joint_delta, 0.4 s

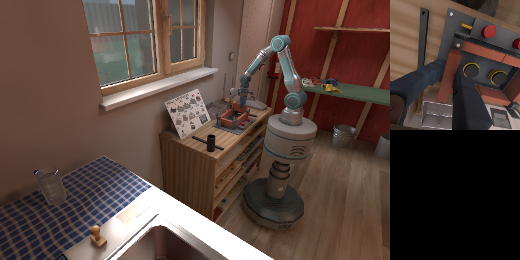R joints -42 22 125 1 33 -8, 351 289 117, 0 1 -100, -75 66 1, 21. Torso joints 170. Base. Camera -1338 847 822, 87 -7 -48, -8 -100 1

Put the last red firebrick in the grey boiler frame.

R500554511500433500479 B500500500
